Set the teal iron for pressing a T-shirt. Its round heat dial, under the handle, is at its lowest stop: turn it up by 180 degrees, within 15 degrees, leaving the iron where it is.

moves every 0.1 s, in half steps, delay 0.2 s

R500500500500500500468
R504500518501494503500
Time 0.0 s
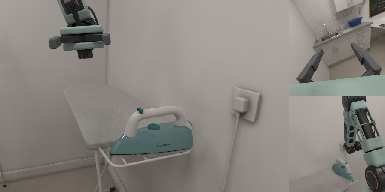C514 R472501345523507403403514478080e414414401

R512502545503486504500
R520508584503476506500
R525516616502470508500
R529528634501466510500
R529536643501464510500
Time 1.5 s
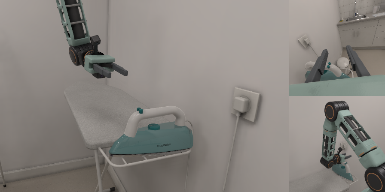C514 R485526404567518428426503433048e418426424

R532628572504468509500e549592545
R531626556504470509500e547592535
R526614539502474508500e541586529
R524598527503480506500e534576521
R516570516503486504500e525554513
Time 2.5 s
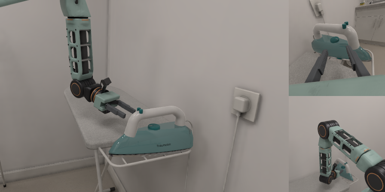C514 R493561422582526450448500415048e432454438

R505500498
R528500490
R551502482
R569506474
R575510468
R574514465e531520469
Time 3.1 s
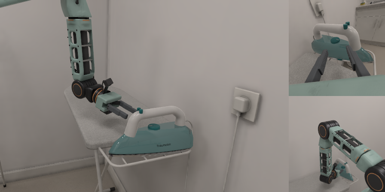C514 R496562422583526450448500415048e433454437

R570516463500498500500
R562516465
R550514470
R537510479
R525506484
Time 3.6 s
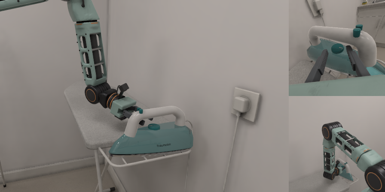C514 R511565415583526450448500414048e438458432

R516504488
hold
R501500498
hold
hold
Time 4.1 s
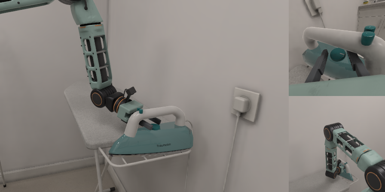C514 R516566412583526450449500414048e440461430

hold
R500500500500500500482
hold
hold
hold
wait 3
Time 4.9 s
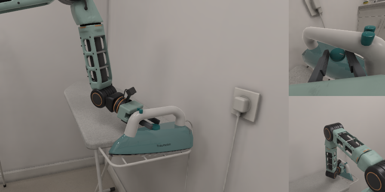C514 R516566412583526450449500414040e440461430

R498498499500510500500
R497498496500526500500
R496498495500542500500
R494498494500550500500e510530503
R492498493500554500500e513534498
R492498493500554500500
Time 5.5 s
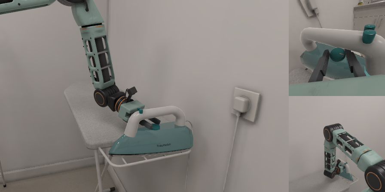C514 R516566411577526442440500420039e440462431

R491498495500554500500
R491498495501554498500
R491498495501554498500
R491498495501554498500
R490498497501554498500
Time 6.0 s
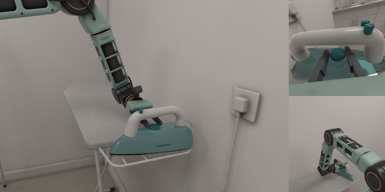C514 R514566410551526418415499447039e443470431

R490498497501554498500
R490498497501554498500
R492498498499554497510
R492498498499544497509
hold
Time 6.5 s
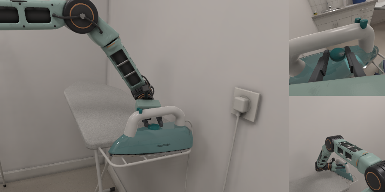C514 R513566410517526405402499482039e446484430

hold
hold
R500500500500500500500
hold
R502500501500490500500e502484496
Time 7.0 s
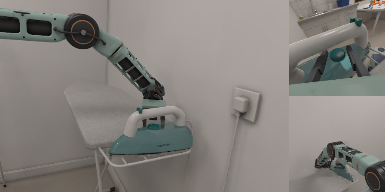C514 R512566410498526403400500502048e448494429

R504498500500474500500
R507498499500458500500
R509498500500448500500
R508498502500446500500
R508500502500444500500
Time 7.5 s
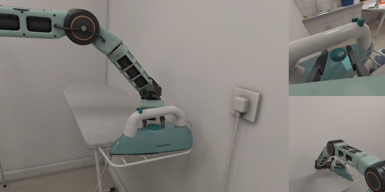C514 R512566410508526404400500492048e447489429

R507500504500444500500e481426506
R506500506502444501500
R506498506502446501500
R507498504502446501500
R504500505500446500500
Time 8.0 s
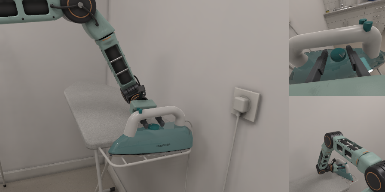C514 R514566410543525413410500456048e444474431

R504500505500444500500e484456500
R505500507500444500500
R506498506500444500500
R503498506500456500500
R501500503500472500500
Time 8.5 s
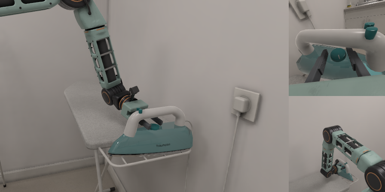C514 R515566411571526435433500426048e440464431

hold
R500500500500496500482
hold
hold
hold
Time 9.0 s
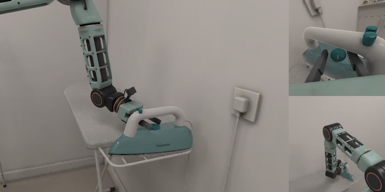C514 R516566412583526450449500414048e439461431

hold
hold
hold
R500498500500510500500
R499498497500526500500
R497498496500542500500
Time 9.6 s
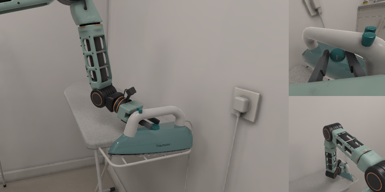C514 R516566412583526450448500414039e439461431

R496498495500550500500e511528501
R496498495501552498500
R493498496501554498500
R493498496501554498500
R493498496501554498500
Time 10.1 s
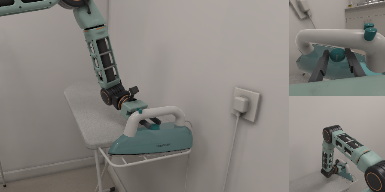C514 R515566411568526431429499430039e441465432

R493498496501554498500
R492498498501554498500
R492498498501554498500e521570491
R492498498501554498500e522578489
R491498500501554498500e521584486
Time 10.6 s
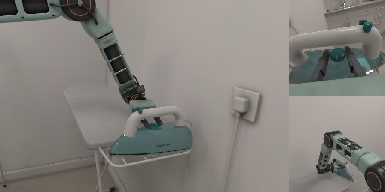C514 R513566410538526411408499461040e444475432

R491498500501554498510
R493498501501544498509
R496498500501528498500
hold
R498500499
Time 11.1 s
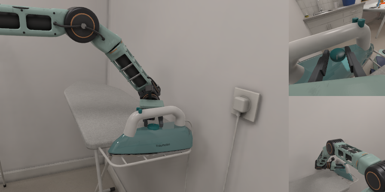C514 R512566410504526404400499496045e447491429

R502500501498490499500
R504500500498474499500
R506498501500458500500
R507498499500450500500
R508498502500446500500
